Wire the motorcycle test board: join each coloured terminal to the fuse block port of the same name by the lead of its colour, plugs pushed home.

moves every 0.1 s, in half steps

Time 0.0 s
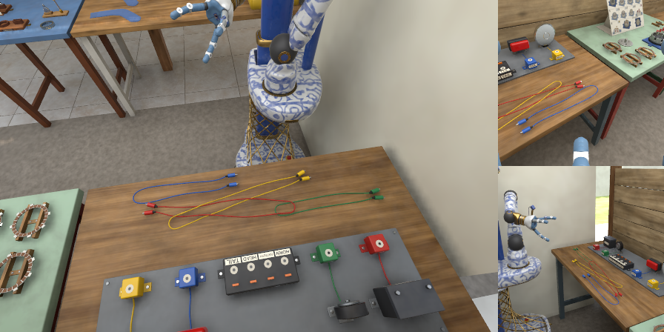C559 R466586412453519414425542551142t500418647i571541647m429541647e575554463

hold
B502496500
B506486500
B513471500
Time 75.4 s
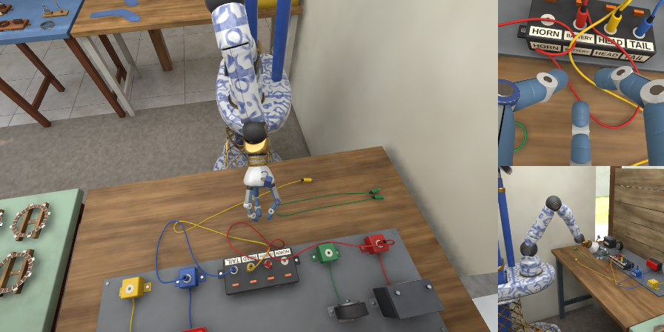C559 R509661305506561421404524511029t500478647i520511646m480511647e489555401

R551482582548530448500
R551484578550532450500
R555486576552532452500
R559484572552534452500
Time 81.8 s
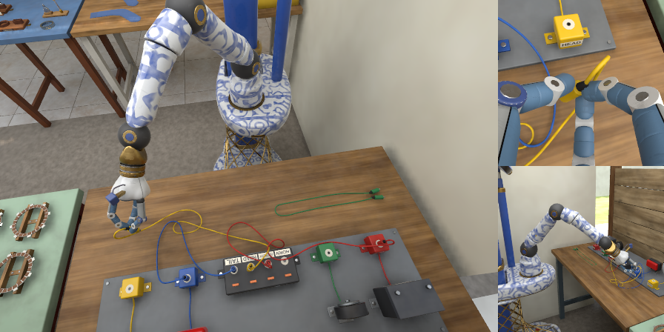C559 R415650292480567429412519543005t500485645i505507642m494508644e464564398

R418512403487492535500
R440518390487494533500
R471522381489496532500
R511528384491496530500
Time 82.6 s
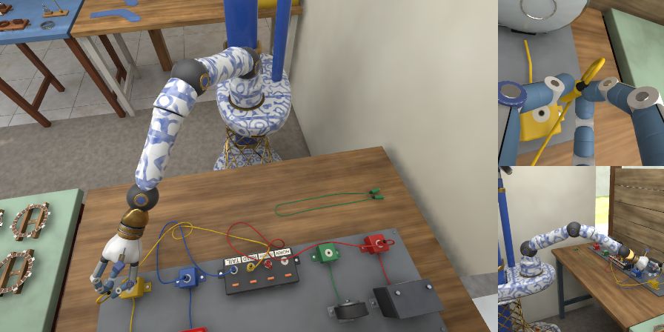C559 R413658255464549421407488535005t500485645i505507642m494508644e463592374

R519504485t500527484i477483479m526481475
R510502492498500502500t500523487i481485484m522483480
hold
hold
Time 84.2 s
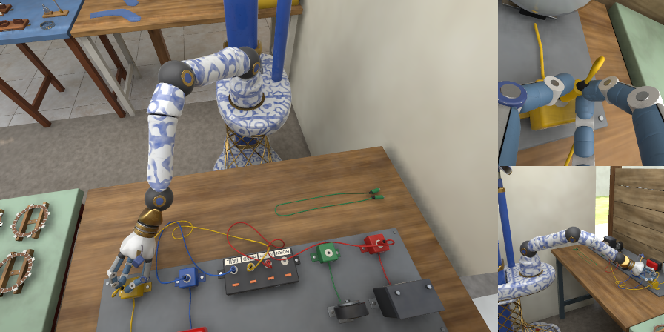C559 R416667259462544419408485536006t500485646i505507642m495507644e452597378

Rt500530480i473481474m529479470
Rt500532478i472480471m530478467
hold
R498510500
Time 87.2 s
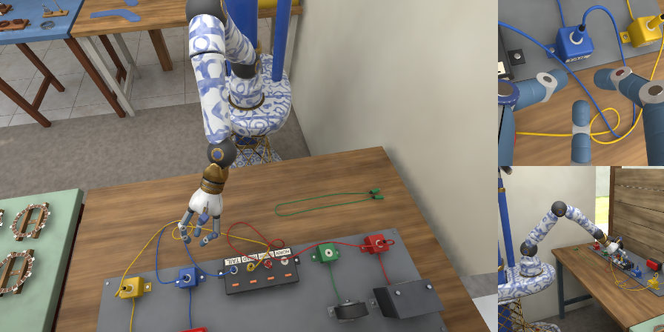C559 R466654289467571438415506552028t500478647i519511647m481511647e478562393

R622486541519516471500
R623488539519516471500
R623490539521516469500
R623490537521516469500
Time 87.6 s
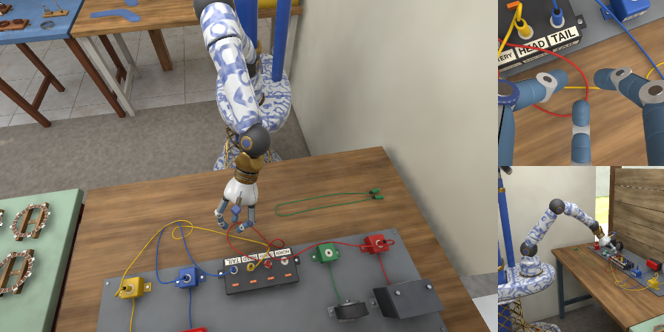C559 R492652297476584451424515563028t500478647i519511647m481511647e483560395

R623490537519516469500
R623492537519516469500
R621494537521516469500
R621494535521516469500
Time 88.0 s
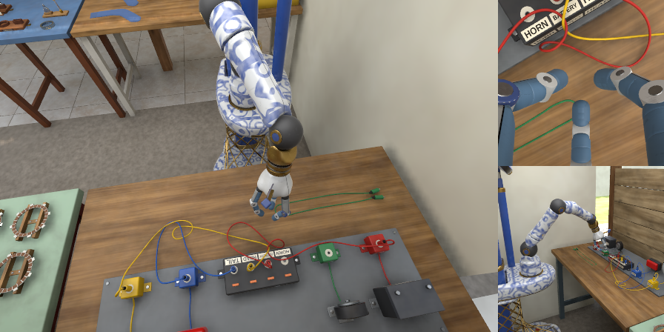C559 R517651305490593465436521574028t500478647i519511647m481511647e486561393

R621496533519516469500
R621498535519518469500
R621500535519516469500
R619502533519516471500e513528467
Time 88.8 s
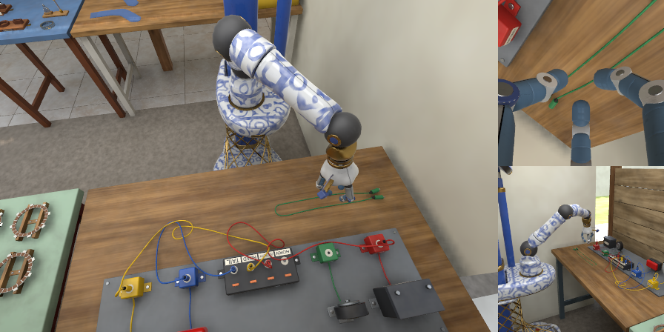C559 R568652320524596488465520592028t500478647i519511647m481511647e493572379

R619516531515514475500e531542465
R619524533513514474500e539542468
R617528531513512476500e539550468
R609540528513510478500
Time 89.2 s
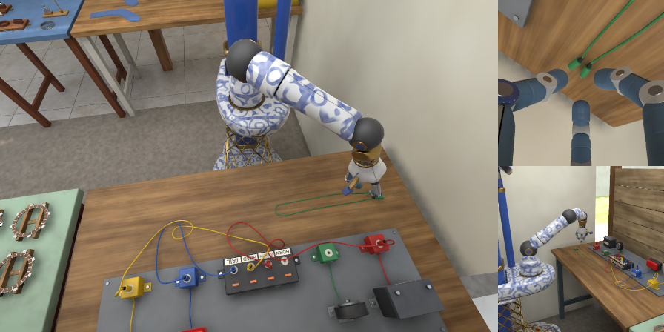C559 R594657327540592495477515596028t500478647i519511647m481511647e501582372

R599552524511510480500
R571554517507510484500
R542550510504506490500
R518536505502502494500
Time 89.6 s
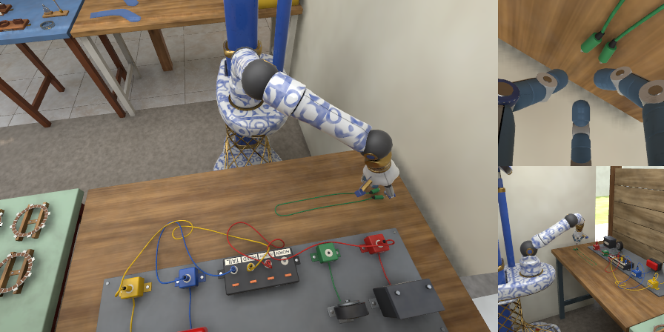C559 R610668331549587498485511598028t500478647i519511647m481511647e509591368

R506520500
R498508500
hold
hold
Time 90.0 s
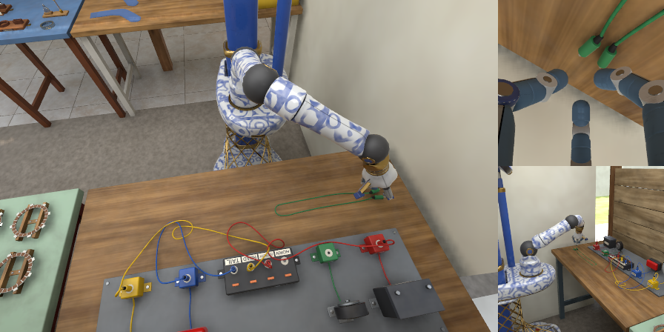C559 R611671331550587498485511598028t500478647i519511647m481511647e509592367

hold
R504514496
R506530494500502502500
R508546494
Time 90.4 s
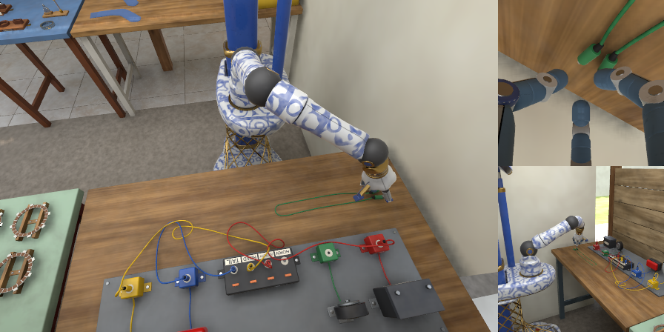C559 R611675330549587498485510598028t500478647i519511647m481511647e511594366

R506552498500502502500
R502546498
R500532500
R500520500
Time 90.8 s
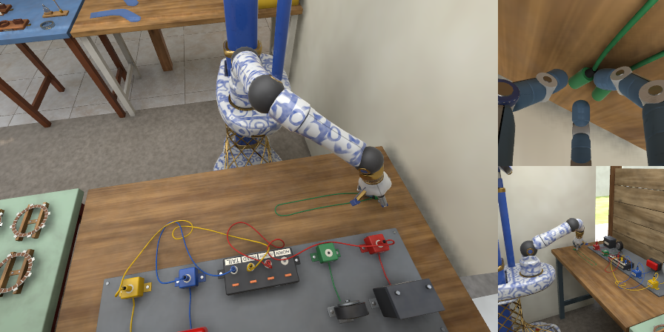C559 R612683330548588498486510598028t500478647i519511647m481511647e513598365

R500516500t500503500i497498500m503498500
R500512500t500505500i495497500m505497500
R500512500t500505500
R500514500t500505500i496498501m505497500
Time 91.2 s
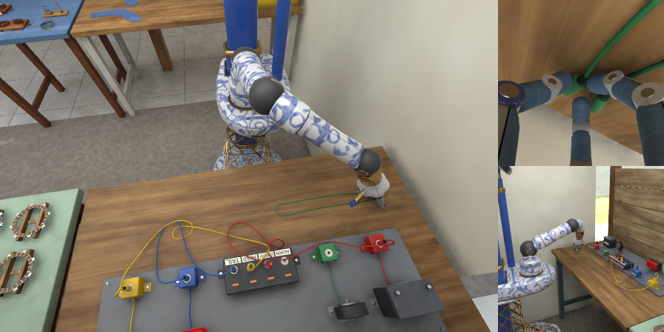C559 R612686330548588498486511598016t500483647i512507645m485508647e513600365

R500516500t500505500i498498501m505497500
Rt500500499i499498502m505497500
Rt500500499i500498502m505497500
Ri500498502m501500499
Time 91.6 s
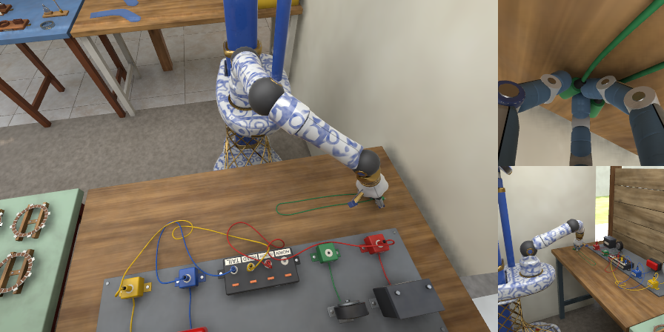C559 R611686330548588497486511598009t500481647i505505645m490506648e513600364

Rt500506498i501498500m505497497
Rt500513495i494494495m513493492
Rt500519492i488490490m519489488
Rt500522488i482487485m523486482
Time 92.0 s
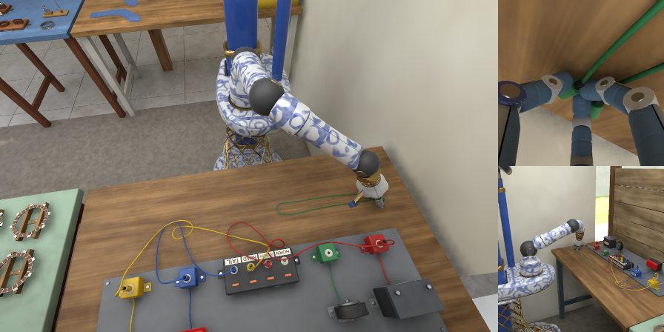C559 R612687330548587497486511598006t500483647i504505644m492506646e513600364

R502496502t500531480i472481473m533480469
R502482502500498502500t500534477i470480468m535478464
R498448502492496506500t500531479i472481471m532479467
R488418502482494511500t500525485i477484479m527482476
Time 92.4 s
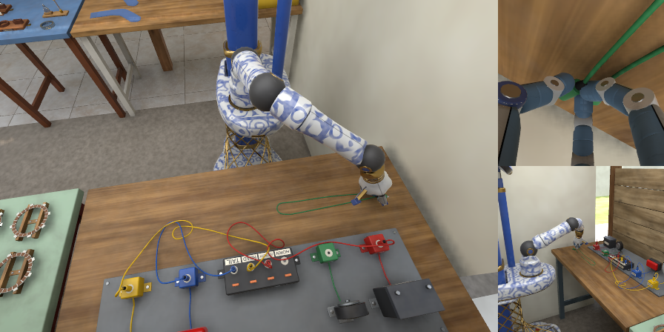C559 R611680330546589495484514598005t500485646i504506644m494507645e513597366

R466406499471492519500t500525485m527481475
R444408494463488527500i477483478
R424420487457484530500t500528482i474481474m530480471
R415432483455482532500t500531480i471480470m533478466
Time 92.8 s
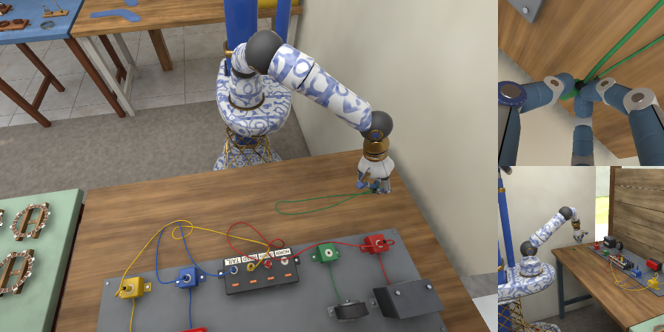C559 R598662327531591473470536588005t500485646i504506644m494507646e511577377

R409446480455480532500t500532478i470479468m534477464
R403454478455478534500
R399462476453476536500
R397468474453474536500
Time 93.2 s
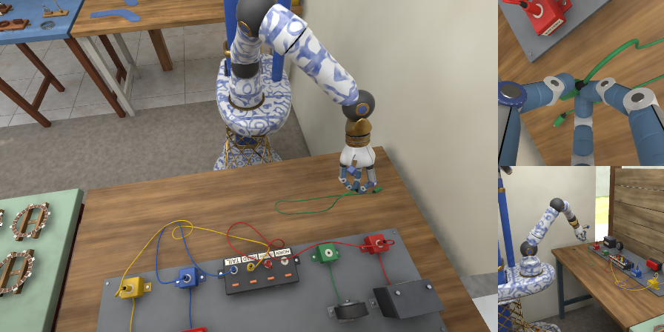C559 R578652321517583448447552566004t500485646i504506644m494507646e507562391

R395472470454470538500
R393476466458470540500t500530480i472480471m532478467
R391480464460468542500t500525485i477483478m527481475
R389484462462468543500t500524486i478484480m526482477
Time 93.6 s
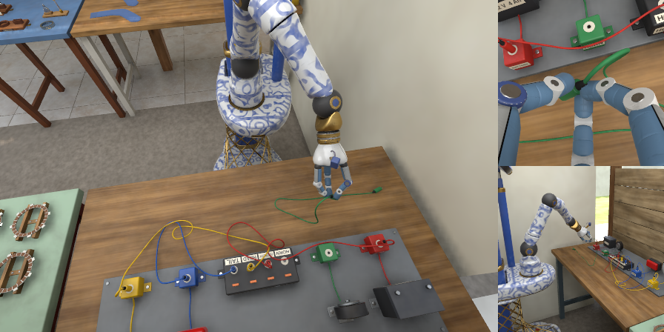C559 R558647315510571430423550539005t500485646i504506644m494507646e503554403

R388486457466466543500
R388488451470468543500t500525485i477483478m527481475
R390494444474468545500
R395498434478470545500t500528482i474481474m530480470
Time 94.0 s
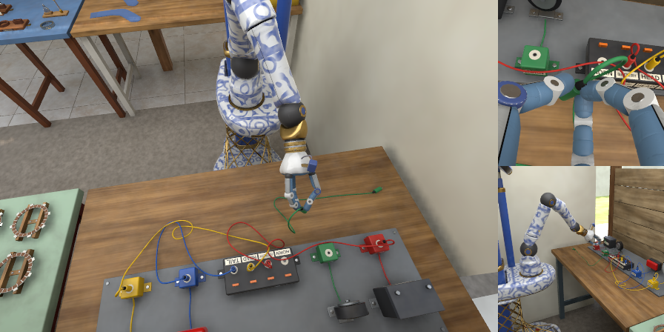C559 R535644305509557418404528509005t500484646i504506644m494507646e497552406

R405506420482472543500t500531480i471480470m533478466
R424516407486476539500t500532478i470479467m534477463
R468526399490480538500
R512534400493482534500
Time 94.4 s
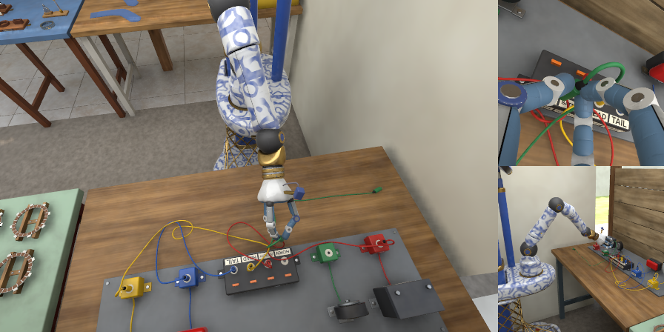C559 R520648284508552415401496488004t500485646i504506644m494507645e491559395

R541530424495488526500
R544522450495492516500
R537510475498496508500
R523506487498498504500
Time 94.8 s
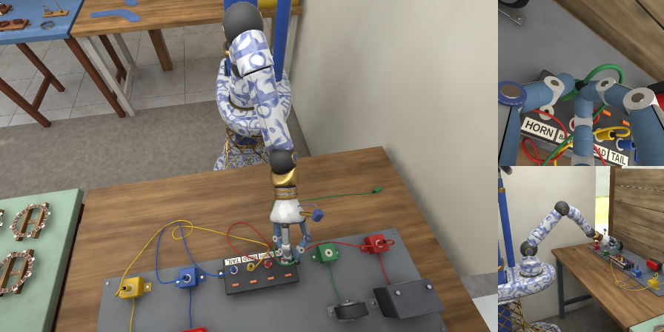C559 R527652274506551414403484483004t500485646i504506644m494507645e499566385

Rt500528483i474481475m530480471
Rt500524487i478484481m526482478
hold
Rt500524486
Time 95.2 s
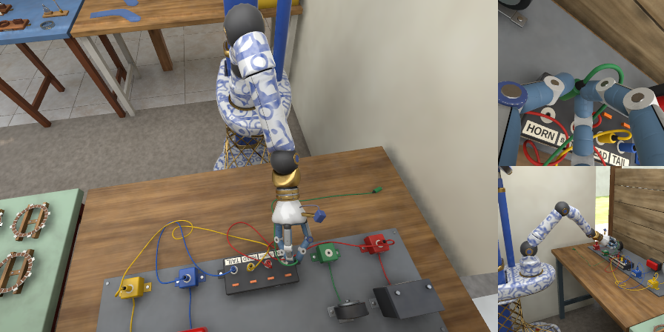C559 R528652274506551414403484483005t500484646i504506644m494507646e499567384

R500502500m526482477
R498516502496500500500i478484480
R494532504494500500500
R492546506494500500500
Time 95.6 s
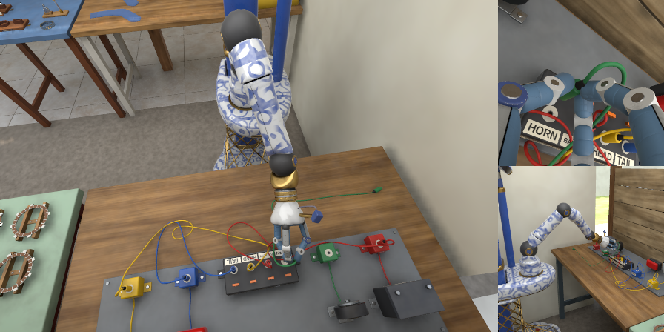C559 R527657274506548413403484484005t500484646i504506644m494507646e498569382

R492552506494500498500e473534469
R494546506e477532471
R496536506
R498520512
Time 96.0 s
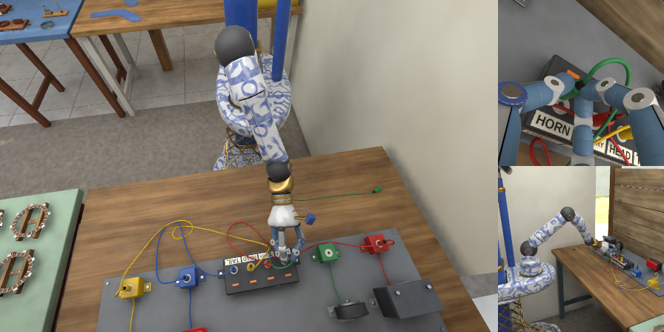C559 R526665275507547412403484484005t500484646i504506644m494507646e494575377

R497508520
R495500524
R495500526
R495500524
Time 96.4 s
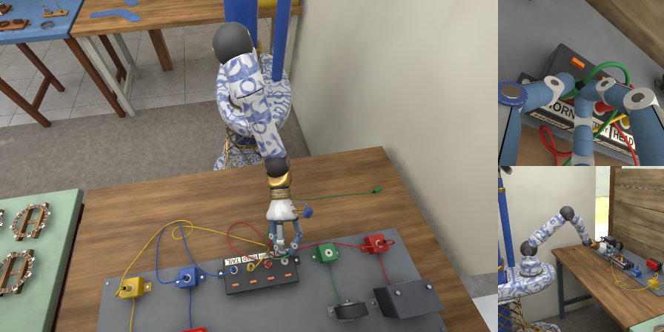C559 R525666280507546412403484484005t500484646i504506644m493507646e492573378

R495500524
R497502524
R497500524
R495494520t500526485i477483478m527481475
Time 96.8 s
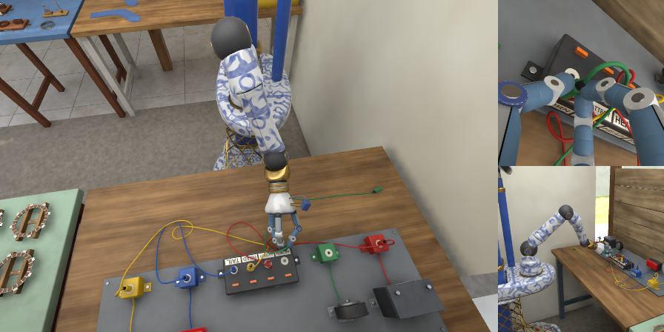C559 R525666285507546412403484484005t500484646i504506644m493507646e492571380

R495486516t500525485i477483479m527482476
R498470506t500524486i478484480m526482477
R500458496
R507456478
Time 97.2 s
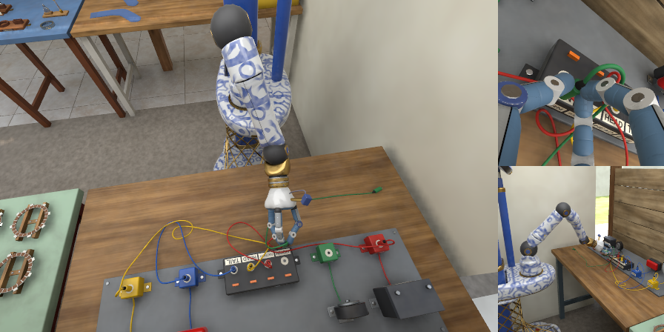C559 R524661286507546412403484484005t500484646i504506644m493507646e492567384

R514464463
R518470453
R518474453
R514480463
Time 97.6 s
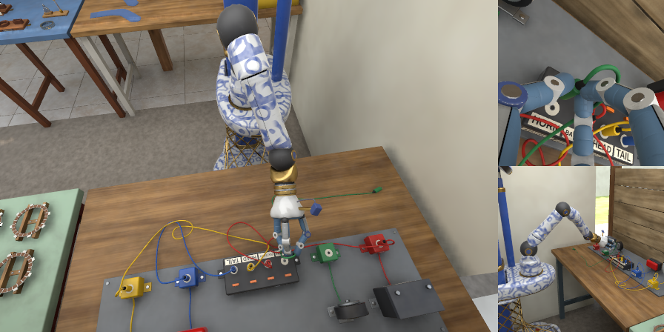C559 R528653276507547412403484484005t500484646i504506644m493507646e495567384

R509486472
R507492486
hold
hold
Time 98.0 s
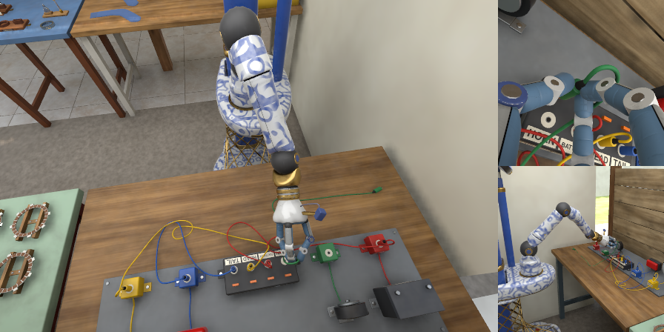C559 R529652274507547412403484484005t500484646i504506644m493507646e497568383

R486512507
R475526513500500502500
R473542513
R484552509500500502500
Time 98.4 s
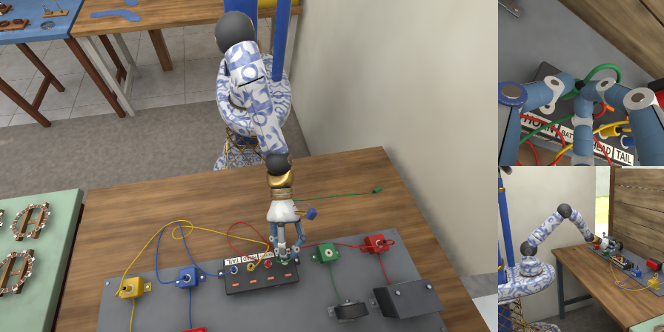C559 R524659276507547412403483484005t500484646i504506644m493507646e494570382

R492550504
R498538502
R498526502
R500520500
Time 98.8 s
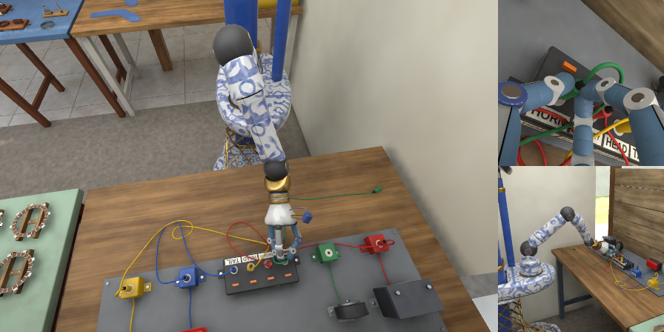C559 R524666276506547412403483484005t500484646i504506644m494507646e493574377

R500516500
R500516500t500526485i476483478m527481475
R498516500t500528482i473481474m530479471
Rt500531479i471479470m533478466
